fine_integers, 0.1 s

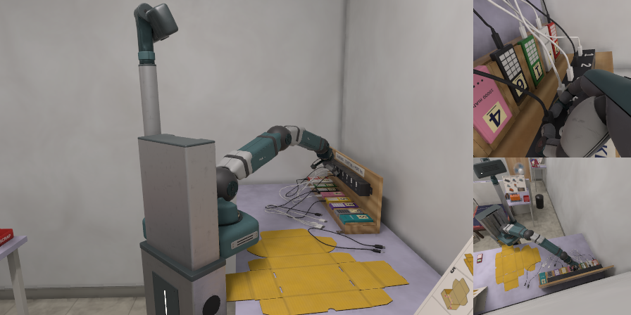R 887 55 147, 42 -45 -79, 71 70 -2, 5, tips 17 32 107, 19 60 108, 7 45 63. Base. Camera -574 -739 580, 68 71 -20, 72 -70 -3
88734,5487,14711,9641,23252,-3532,489,1708,3226,10693,1866,5962,10787,668,4468,6269,0,0,0

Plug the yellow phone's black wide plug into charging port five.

88833,5470,14599,9663,23245,-3552,0,1708,3726,10493,1966,5462,10587,670,4445,6329,4,0,-5
